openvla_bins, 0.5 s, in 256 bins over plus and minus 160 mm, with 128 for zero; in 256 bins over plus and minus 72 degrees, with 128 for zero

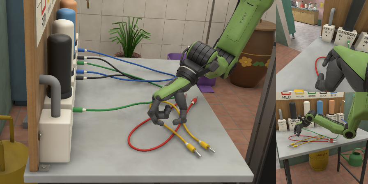R 80 94 998, 0 100 -1, -97 0 -24, 13, tips 18 27 106, 17 67 108, 6 43 74, -10 40 66. Base. Camera 1317, 9 -91 -41

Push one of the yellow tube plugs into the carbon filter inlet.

162 139 134 135 111 125 35 128 128 128 128 128 128 128 128 128 128 128 128 128 128 128
